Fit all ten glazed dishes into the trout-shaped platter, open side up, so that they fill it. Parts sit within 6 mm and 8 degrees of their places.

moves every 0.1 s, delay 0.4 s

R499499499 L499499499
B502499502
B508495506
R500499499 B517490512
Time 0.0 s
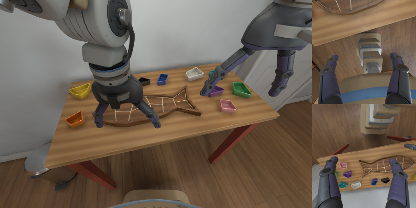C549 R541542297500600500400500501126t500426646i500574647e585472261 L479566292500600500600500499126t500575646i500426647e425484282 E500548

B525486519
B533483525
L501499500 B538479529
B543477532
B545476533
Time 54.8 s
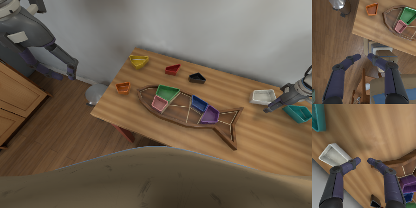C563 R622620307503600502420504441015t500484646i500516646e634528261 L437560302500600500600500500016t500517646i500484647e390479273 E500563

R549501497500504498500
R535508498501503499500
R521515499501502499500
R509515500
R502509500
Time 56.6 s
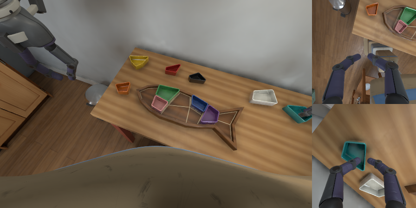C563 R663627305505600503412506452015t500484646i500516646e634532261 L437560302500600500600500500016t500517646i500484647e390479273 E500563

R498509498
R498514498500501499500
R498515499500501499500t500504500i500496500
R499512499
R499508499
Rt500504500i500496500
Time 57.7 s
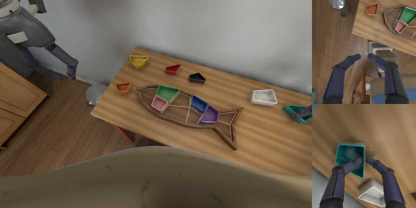C563 R663635305506600502412506454004t500490646i500511646e632536264 L437560302500600500600500500016t500517646i500484647e390479273 E500563

Rt500517491i500475486
Rt500528483i500463473
Rt500529481i500461470
R499496499t500529481i500461470
R499489499
R499480499t500528482
R497467499
R492458500500499500500
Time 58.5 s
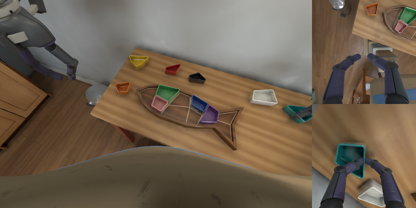C563 R663636304506600502412506454000t500493645i500507646e632536263 L437560302500600500600500500016t500517646i500484647e390479273 E500563

R479465501500496500500
R462478502500492500500
R445489504500489500500
R434494506500487501500
R428497506500486501500
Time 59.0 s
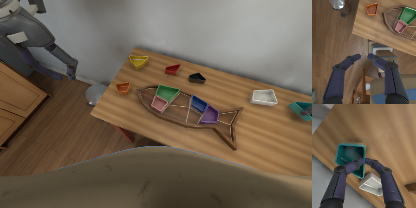C563 R662624305506600503412507453000t500493645i500507646e634531259 L437560302500600500600500500016t500517646i500484647e390479273 E500563

R426499506499485501500
R426499506500485501500e490494527 Le501500500
R427499506500485501500
R427498506500485501500
R426499505499485501500
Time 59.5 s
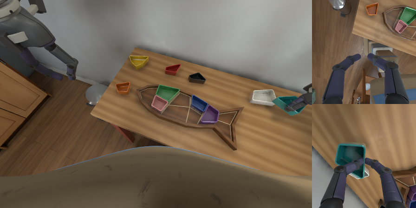C563 R635618307506600504422507437000t500493645i500507646e636529255 L437560302500600500600500500016t500517646i500484647e390479273 E500563

R427499505500485501500
R425499506500485501500e460497550
R426498506500486501500e453495549
R426498506500485501500
R427498505500485501500
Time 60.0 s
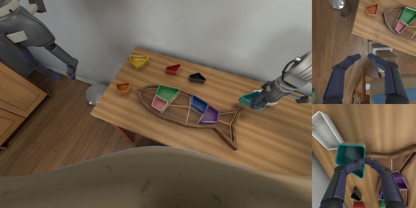C563 R595618311505600505444507418000t500493645i500507646e625526278 L437560302500600500600500500016t500517646i500484647e391479273 E500563

R427498505500485501500
R431498505500486501500e438493528
R435498505500487500500e436490521
R445498504500489500500e448494514
R460499502500492500500e462500507
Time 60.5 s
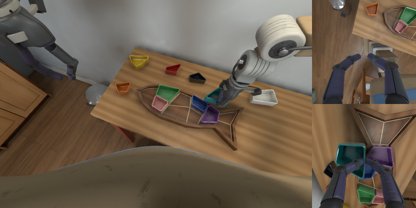C563 R558618315503600506467506406000t500493645i500507645e598525300 L438560302500600500600500500016t500517646i500484647e391478273 E500563

R475497502501494501500
R489499500
hold
R500499499
hold
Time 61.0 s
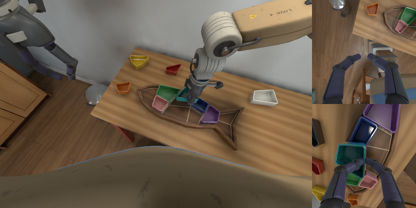C563 R530618317502600506486506401000t500493645i500507645e574523306 L438560302500600500600500500016t500517646i500484647e392479272 E500563

hold
hold
hold
hold
R502499499
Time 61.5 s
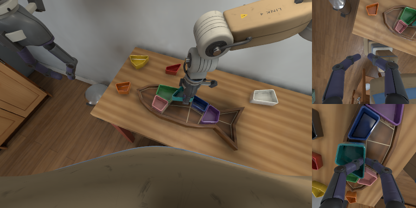C563 R528618318501600506487506401000t500493645i500507645e573522306 L438559302500600500600500500016t500517646i500484647e391478272 E500563

R503499499
hold
R501498498
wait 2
R500501499
R500504499501499500500
R500509499
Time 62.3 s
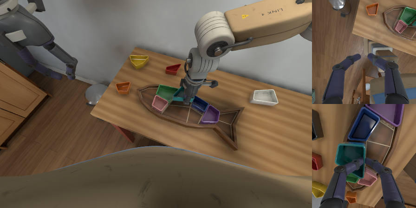C563 R529618318501600506487506401000t500493645i500507645e574523306 L438559302500600500600500500016t500517646i500484647e391478272 E500563

R500513499
R500516499
R501516499
R501513498501500501500
R501510499
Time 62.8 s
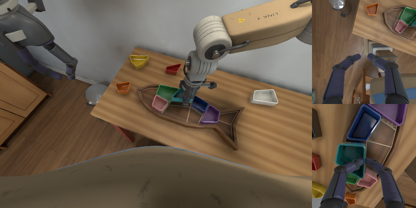C563 R528622318501600507488507401000t500493645i500507645e573525307 L438559302500600500600500500016t500517646i500484647e391478272 E500563

R501507498
R501504499t500523486i500467478
R500501499t500509496i500486494
Rt500499500i500501500
R500498499t500497500i500503500
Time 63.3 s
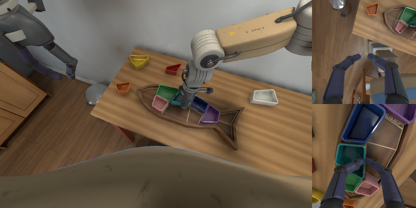C563 R528629318501600507488507401000t500493645i500507645e573530307 L438559302500600500600500500016t500517646i500484647e391478272 E500563

R501498498t500496500i500504500
Ri500503500
R501498499
Rt500498500i500502500
Rt500498500i500502500
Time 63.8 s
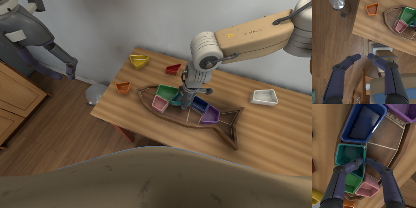C563 R528629318500600507488507401003t500490645i500509646e573531307 L438559302500600500600500500016t500517646i500484647e391478272 E500563

R501498499t500496500i500504500
R501492499
R501484499
R501478499
R504477499
R515483499
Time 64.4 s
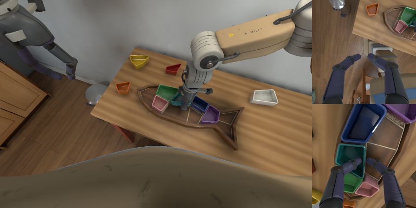C563 R528628318500600507488507401013t500485646i500515646e573530307 L438559302500600500600500500016t500517646i500484647e391478272 E500563

R530492500
R547497501500501500500
R561499502e551495485
R569499501500501499500
R569499501
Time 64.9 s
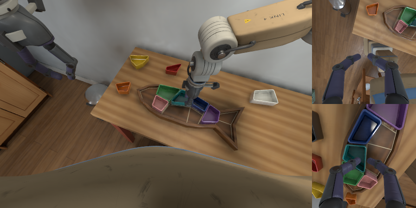C563 R534620318500600508488508401015t500484646i500516646e580524306 L438559302500600500600500500016t500517646i500484647e392478272 E500563

R570499501500501499500
R569499502501501500500
R569499502501502500500
R568499502
R569498502
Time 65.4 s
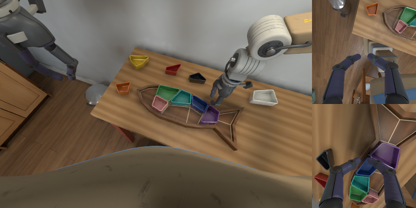C563 R567620319501600508487508401015t500484646i500516646e608523294 L438560302500600500600500500016t500517646i500484647e391479273 E500563

R568498502501501498500
R568499501
R566499501
R559499502
R550500502501501499500
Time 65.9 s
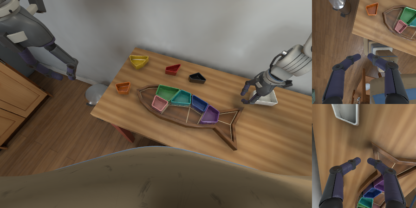C563 R599620321500600509485508402015t500484646i500516646e624524278 L438560302500600500600500500016t500517646i500484647e391479273 E500563

R535507501
R523515500
R510516499
R503510499
R499504499
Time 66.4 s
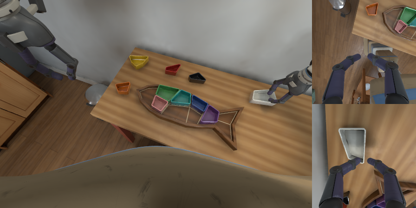C563 R631622322501600510483510402015t500484646i500516646e631527267 L437560302500600500600500500016t500517646i500484647e390479273 E500563

hold
hold
hold
hold
hold
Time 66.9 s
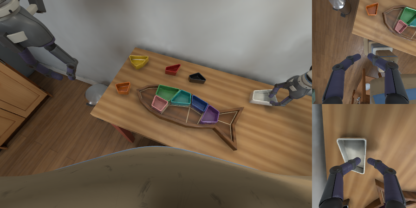C563 R634627322502600509483510402015t500484646i500516646e630529268 L437560302500600500600500500016t500517646i500484647e390479273 E500563

hold
R497497499
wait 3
R498504499
R497509499
R497513499
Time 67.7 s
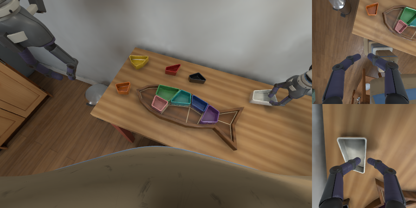C563 R634627322502600510483510402015t500484646i500516646e631529268 L437560302500600500600500500016t500517646i500484647e391479273 E500563

R498515499t500504501i500496501
R499512499
R499508499501500500500t500504500i500496500
R499503499t500506500i500494500
Rt500506500i500494500
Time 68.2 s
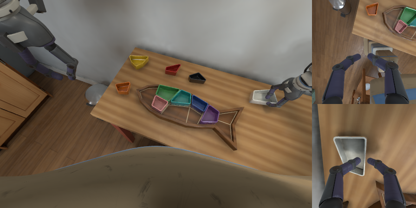C563 R633633322502600509483510402014t500484646i500515646e629532270 L437560302500600500600500500016t500517646i500484647e391479273 E500563

Rt500505500
Rt500505498i500492497
Rt500516491i500475486
Rt500526483i500462473
Rt500529480i500459468
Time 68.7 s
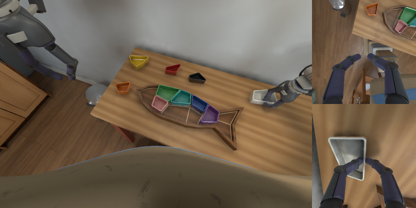C563 R633635322502599510483510402002t500491647i500510647e629533270 L437560302500600500600500500016t500517646i500484647e391479273 E500563

Ri500459469
hold
R499496499
R499490499
R499481499
R498467499
R494458498
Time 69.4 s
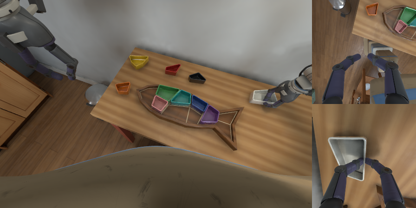C563 R633635322502599510483510402000t500494645i500508646e629533270 L437560302500600500600500500016t500517646i500484647e390479273 E500563

R481463496500501500500
R466476493500502500500
R449488489500502500500
R436494487500503500500
R431497486500503500500
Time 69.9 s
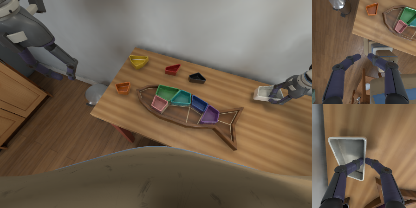C563 R631622322502599511483511402000t500494645i500508646e631527266 L437560302500600500600500500016t500517646i500484647e390479273 E500563

R429498486499503501500
R430499486500503501500
R430499486500503501500e470496540
R429498486500504501500
R430497486500504501500
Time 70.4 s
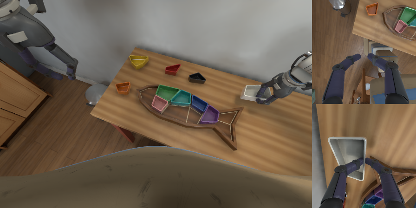C563 R607618317503599511479511403000t500494645i500508646e630526269 L437560302500600500600500500016t500517646i500484647e391479273 E500563

R428498485500503501500e442493546
R430498486500503501500e435491541
R430498486499504500500e429495535
R430499485499504500500e424493527
R433498486500503501500e428492518
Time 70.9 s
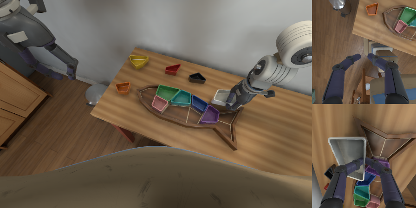C563 R571618311503599510473511404000t500494645i500508646e614525289 L438560302500600500600500500016t500517646i500484647e391478273 E500563

R437498487501503501500e433497510
R449499488500503501500e447503503
R462498491
R478497495
R490498497
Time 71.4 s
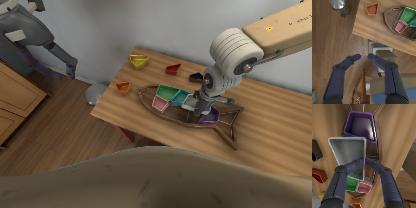C563 R533619304504599510467510406000t500494645i500508646e571522306 L438560302500600500600500500016t500517646i500484647e391479273 E500563

hold
R500499499
hold
hold
R501498499501501500500
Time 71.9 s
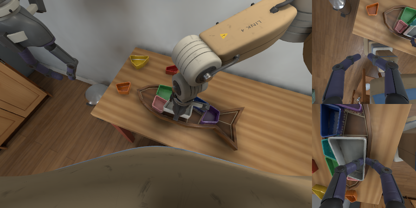C563 R519618301504600509465510407000t500494645i500508646e560522306 L438560302500600500600500500016t500517646i500484647e392478273 E500563

hold
hold
hold
hold
R502498499
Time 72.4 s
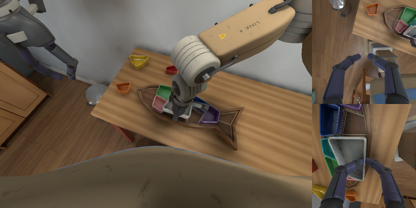C563 R518618301503599509465510407000t500494645i500508646e560522306 L438560302500600500600500500016t500517646i500484647e391479273 E500563

R504499499
hold
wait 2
R500501499
R500504499500499499500
R500509498
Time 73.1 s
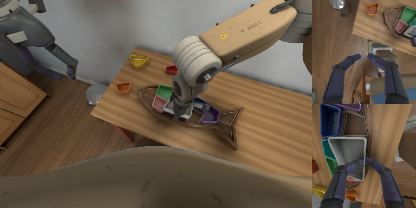C563 R519618301503599510464510407000t500494645i500508646e560522306 L438560302500600500600500500016t500517646i500484647e391479273 E500563

R501513498
R501515499
R501515499
R501513499
R501510499
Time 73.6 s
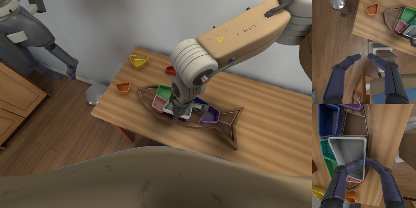C563 R519621301504599510465511407000t500494645i500508646e559524307 L438560302500600500600500500016t500517646i500484647e391479273 E500563

R501507499
R501504498t500521487i500467478
Rt500508496i500487494
Rt500499500i500501500
R500497499t500497500i500503500
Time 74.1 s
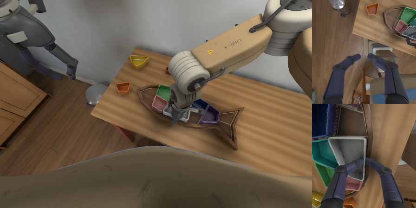C563 R519629301504599509465510407000t500494645i500508646e558530307 L438560302500600500600500500016t500517646i500484647e391479273 E500563

Rt500496500i500505500
R501498499t500494500i500505500
hold
Ri500502500
hold
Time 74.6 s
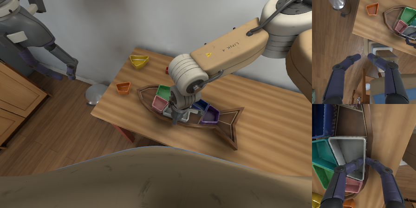C563 R519630301504599510465511407002t500491646i500510647e558531307 L438560302500600500600500500016t500517646i500484647e391479273 E500563

R501498499t500498500i500502500 L501499499
R501493499 L502502501501499500500
R501487499 L503507505501498500500
R501478499499500501500 L504519515500495500500
R501474500498500501500 L506531526500493499500
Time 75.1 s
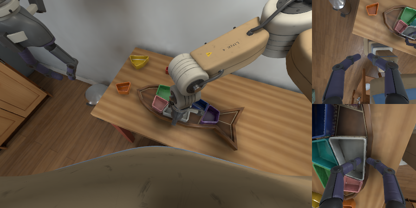C563 R519630301504599510465511407012t500485646i500514646e558531307 L438560302500600500600500500016t500517646i500484647e391479273 E500563

R501478500494500503500 L508542534501491499500
R501486500491500504500 L509549539502489499500
R502493500493500503500 L510551540502488499500
L509550540502488498500
L509551540502488498500
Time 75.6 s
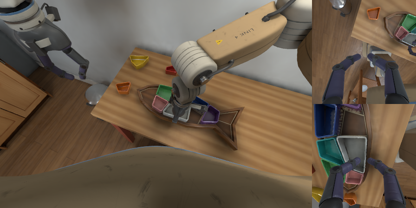C563 R519621301503600508465508407016t500484646i500516647e560526307 L439570310501600500600499507016t500517646i500484647e394482279 E500563

R500499498 L508551538502488498500e524537526
L507552533502490499500e523539523
L506551528502492499500e517545519
L505547518501495499500e512543514
L503543510501497499500
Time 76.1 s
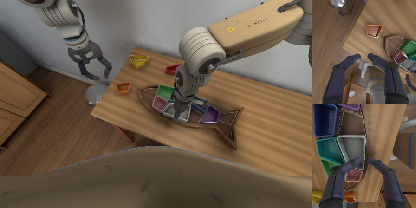C563 R519619301500600500465500406016t500484646i500516647e566524307 L444596330503600500596497528016t500517646i500484647e403499296 E500563

L502535504502498500500
L501526500
L500514499e502517501
L501506499e500512501
Le500507501
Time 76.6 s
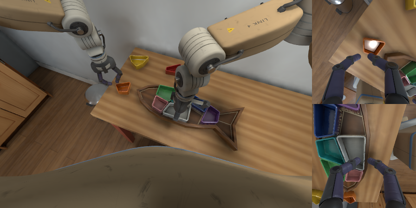C563 R519619300500600500465500406016t500484646i500516647e565524306 L445621341504600501592496538016t500517646i500484647e412519305 E500563

hold
hold
hold
L500499499
hold
